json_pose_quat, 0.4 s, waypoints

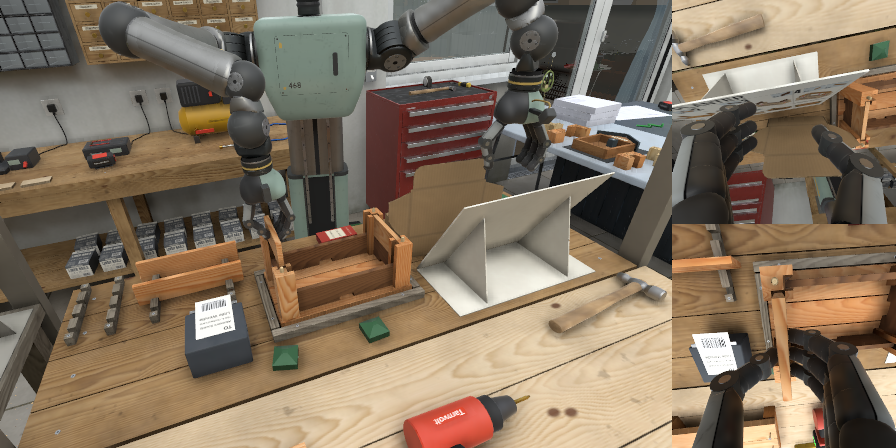R 541 -129 1066, -1 6 -100, -26 96 6, 6, tips 0 -13 144, 23 11 145, 0 11 146, -23 11 145. L 542 384 1190, 0 0 -100, 0 -100 0, 64, tips 0 42 145, 23 -40 147, 0 -40 147, -23 -40 147. Base. Camera 1257 -44 1498, -86 7 -51, 10 99 -4
{"right": {"position": [0.541, -0.129, 1.066], "rotation": [0.003, 0.132, -0.991, -0.031], "gripper": 0.006, "thumb": [0.000, -0.013, 0.144], "index": [0.023, 0.011, 0.145], "middle": [0.000, 0.011, 0.146], "ring": [-0.023, 0.011, 0.145]}, "left": {"position": [0.542, 0.384, 1.190], "rotation": [0.000, -1.000, 0.000, 0.001], "gripper": 0.064, "thumb": [0.000, 0.042, 0.145], "index": [0.023, -0.040, 0.147], "middle": [0.000, -0.040, 0.147], "ring": [-0.023, -0.040, 0.147]}, "base": [0.000, 0.000, 0.000]}

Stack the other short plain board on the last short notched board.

{"right": {"position": [0.541, -0.129, 1.056], "rotation": [0.003, 0.132, -0.991, -0.032], "gripper": 0.000, "thumb": [0.000, 0.006, 0.134], "index": [0.023, 0.001, 0.140], "middle": [0.000, -0.005, 0.139], "ring": [-0.023, -0.001, 0.139]}, "left": {"position": [0.541, 0.384, 1.190]}}
